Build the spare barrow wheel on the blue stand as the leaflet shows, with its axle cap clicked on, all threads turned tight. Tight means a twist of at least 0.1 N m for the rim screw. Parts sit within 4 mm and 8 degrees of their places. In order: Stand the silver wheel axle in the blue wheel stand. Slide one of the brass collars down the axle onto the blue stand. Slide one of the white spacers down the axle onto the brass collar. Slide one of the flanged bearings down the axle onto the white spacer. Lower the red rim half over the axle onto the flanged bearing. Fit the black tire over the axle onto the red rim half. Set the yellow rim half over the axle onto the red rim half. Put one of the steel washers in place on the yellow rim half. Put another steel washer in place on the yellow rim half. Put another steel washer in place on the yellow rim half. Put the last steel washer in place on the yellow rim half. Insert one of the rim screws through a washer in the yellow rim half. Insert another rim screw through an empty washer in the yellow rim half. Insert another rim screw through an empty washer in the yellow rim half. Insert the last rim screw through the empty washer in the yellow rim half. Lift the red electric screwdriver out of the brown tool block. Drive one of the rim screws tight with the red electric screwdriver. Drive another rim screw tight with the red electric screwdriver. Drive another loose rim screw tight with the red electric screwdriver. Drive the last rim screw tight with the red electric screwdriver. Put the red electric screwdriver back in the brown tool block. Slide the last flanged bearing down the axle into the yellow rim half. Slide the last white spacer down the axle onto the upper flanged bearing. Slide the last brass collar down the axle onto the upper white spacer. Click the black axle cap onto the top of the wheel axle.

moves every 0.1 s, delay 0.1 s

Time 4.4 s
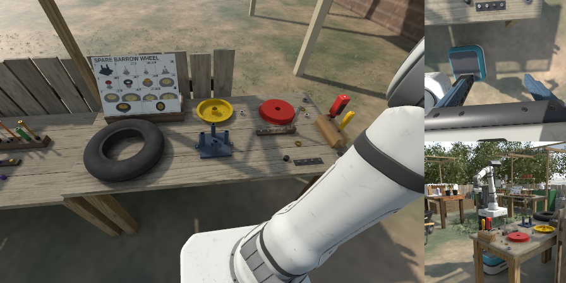C549 R628605327500600500599500514110e552517280 E493549

hold
B500500494
B500500480
B500500460
R501500499 B500500440
B500500427
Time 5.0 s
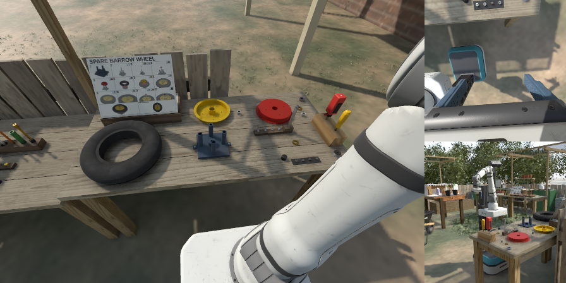C549 R628605327500600500599500514110e552517280 E493549

B501500420
R500500499 B501500423
B501500436
B500501456
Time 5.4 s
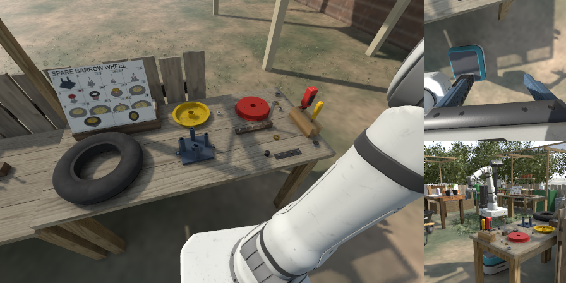C549 R628605326500600500599500514110e552517280 E493549

R499500501 B504500474
B512500485
B523500490
R499500503 B533501493
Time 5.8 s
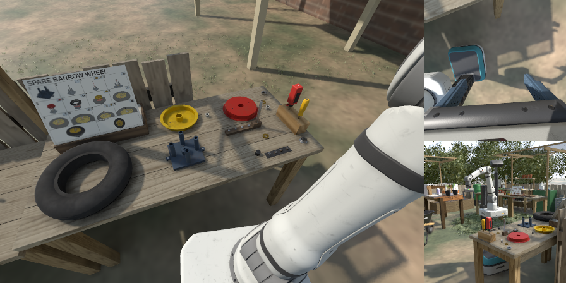C549 R628605327499600501599500514110e552517280 E493549

B540501493
B544500494
B546500494
B545500494
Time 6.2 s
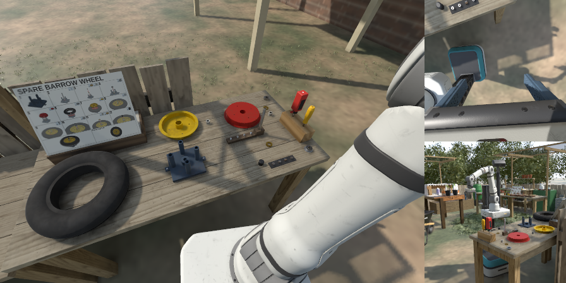C549 R628605327500600500599500514110e552517280 E493549

B541500494
B533500494
B524500494
B513500494
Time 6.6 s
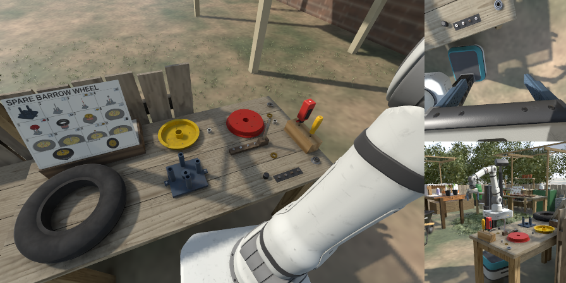C549 R628606327500600500599500514110e552517279 E493549

hold
hold
hold
hold
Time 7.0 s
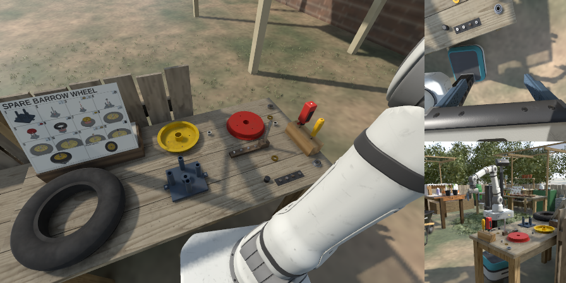C549 R628605327500600500599500514110e552517280 E493549

hold
hold
R495495507500500500460 B500500500
R488492517500500500460
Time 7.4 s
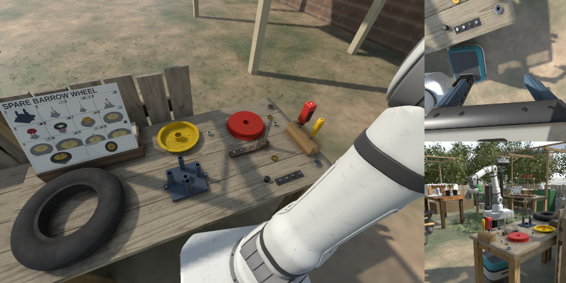C549 R628605327500600500599500514110e552517280 E493549

R478496529500500500460
R471502540500501500460
R466508548500501500460
R464513551500501500460
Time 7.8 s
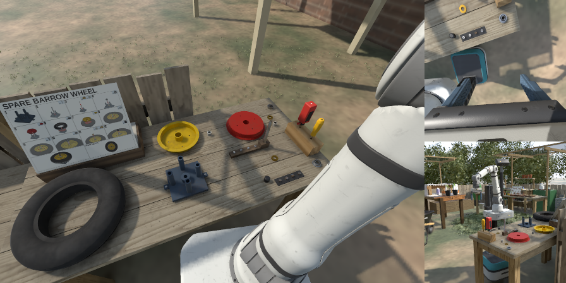C549 R619604339500600500599500513090e550517282 E493549

R463515551501501500460
R462516551501500500464
R462517552
R463518552501501501500
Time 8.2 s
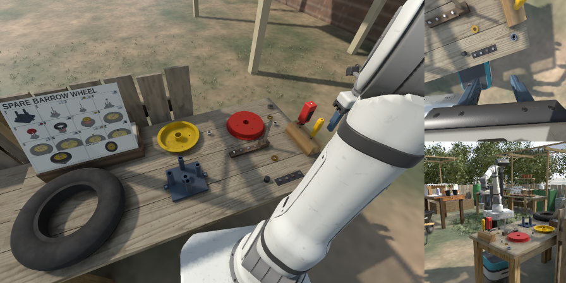C549 R602610360500600500599500512054e550519290 E493549

R464519552
R464519551
R463520551500501500500
R464521551
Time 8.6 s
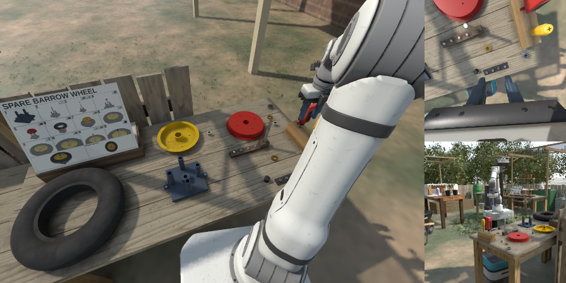C549 R586618382500600500599500511036e550523304 E493549

R467522547
R471522540
R480519528
R488515517
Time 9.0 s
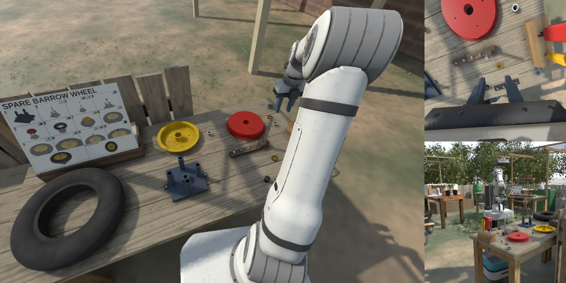C549 R571628402500600499599500511036e548531320 E493549

R496508507
R499502502
hold
hold
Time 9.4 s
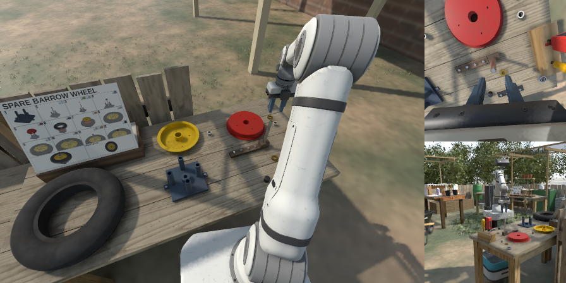C549 R568632407500600500599500510036e548533324 E493549

R498509500501501500500
R496519499
R497529499
R499535500
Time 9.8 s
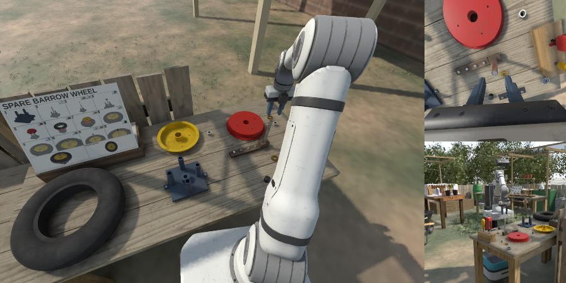C549 R567637406500600500600500510036e548534325 E493549

R500533500
R500528500
R500519500
R500513500
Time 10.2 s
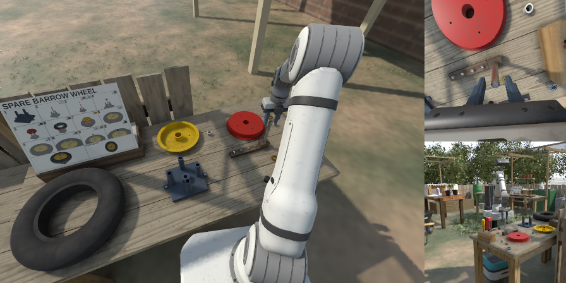C549 R567651406500600500600500510036e549538331 E493549

R500506500
hold
hold
R500500499500500500472
hold
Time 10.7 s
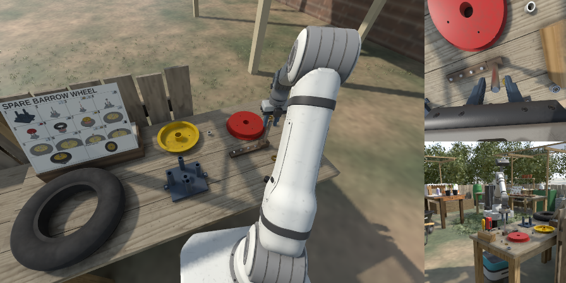C549 R567653406500600501600500510036e549539332 E493549

hold
hold
hold
hold
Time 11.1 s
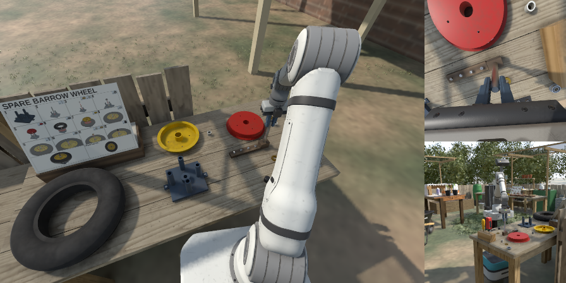C549 R567653406500600500600500510015e549539332 E493549

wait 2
R500489500
R500479500
R500471500
R497468498
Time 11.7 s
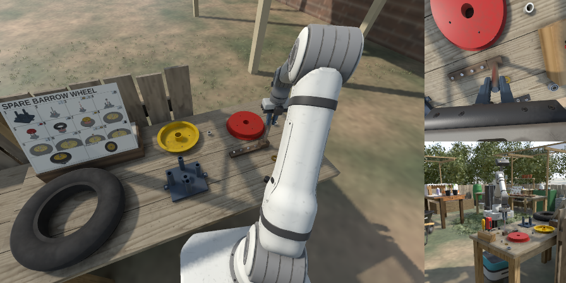C549 R567649406500600500600500510015e549538330 E493549

R487468493
R474470486
R460474478
R450478473
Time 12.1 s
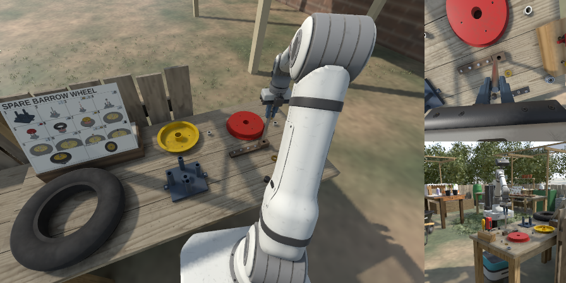C549 R561636403500600501600500510015e545532322 E493549

R446480471
R446482470
R445484470
R445485470
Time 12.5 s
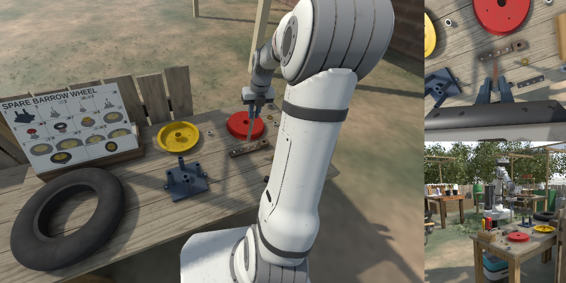C549 R539628391500600501600500510015e536523308 E493549

R445486470
R444487470
R444489470
R444492470
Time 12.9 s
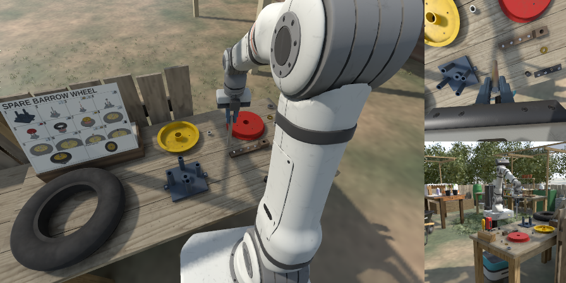C549 R515622378500600501600499510015e529519296 E493549

R443496470
R443500471
R445508471
R448517473500500501500
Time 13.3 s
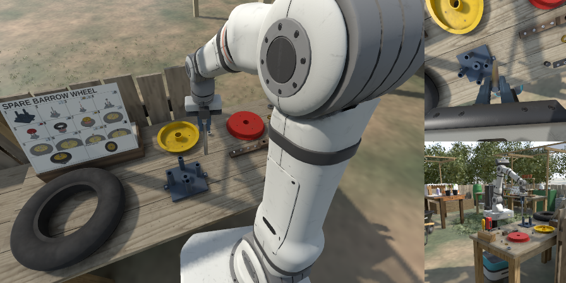C549 R490620364501600501600499510015e525518289 E493549

R458529479
R471537486
R485532493
R494522497
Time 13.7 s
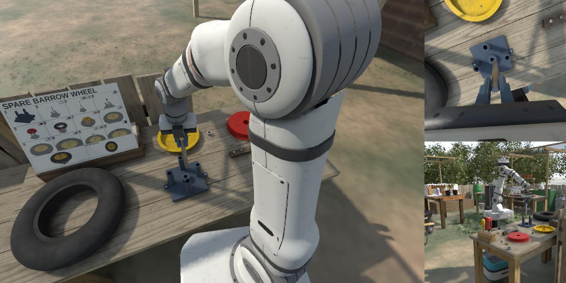C549 R472631355500600501600500510015e518519291 E493549

R498511498
hold
hold
hold
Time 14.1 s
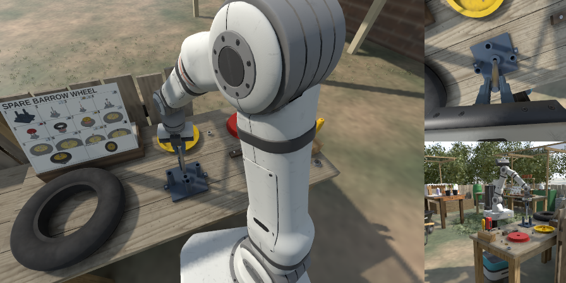C549 R471638353500600500600500510015e515520294 E493549

R500506500
R500512500
R499513500
R499511500501500500500
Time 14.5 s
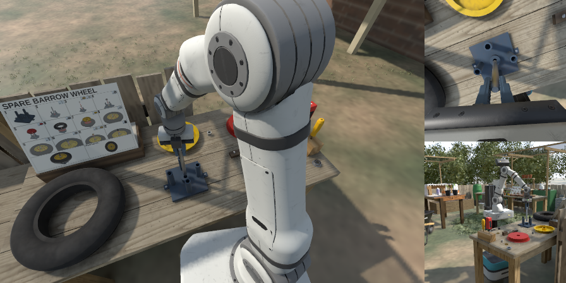C549 R471641353500600500600500509015e514521296 E493549

R500509499
R500508499
R500509500
R501511500
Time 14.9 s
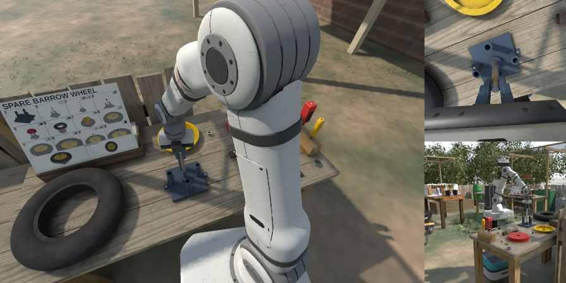C549 R470646353500600501600500509015e512522298 E493549

R501512500
R500510500
R500506500
hold
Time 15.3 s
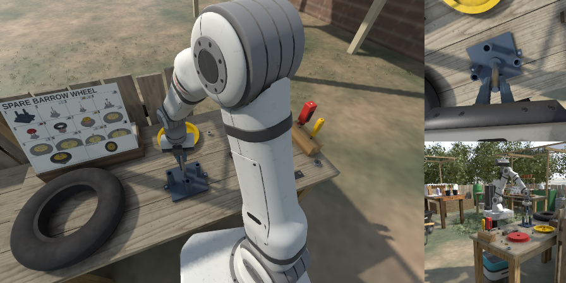C549 R471651353500600501600500509015e510524301 E493549

hold
hold
R500499500500500500515
hold
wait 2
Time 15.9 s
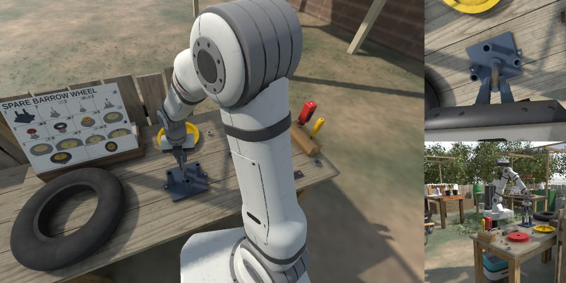C549 R471651353500600501600500509018e509524301 E493549

hold
hold
R500497500
R500491500
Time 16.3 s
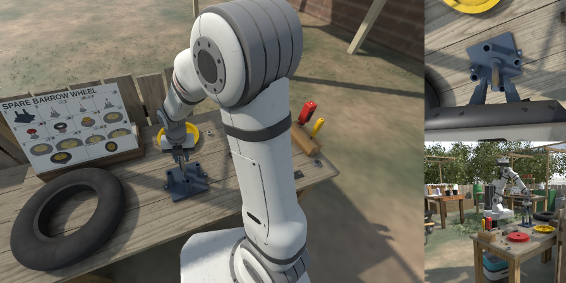C549 R471651353500600501600500509030e509524301 E493549

R500483500
R501477500
R509475502498500500519
R523474506496500499500
